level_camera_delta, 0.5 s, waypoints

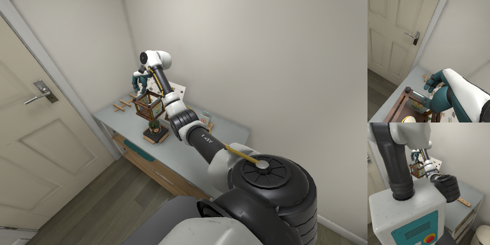R -236 406 618, -24 97 -8, -84 -16 52, 18, tips 15 30 125, 24 62 125, 6 63 125, -10 41 65, -21 39 58. Base. Head -41 46. Camera 1476, 1 73 68, 100 -1 0

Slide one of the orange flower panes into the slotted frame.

R509489511500505500499t500501500i500501500m500501500r500500500l500500502 B500500500
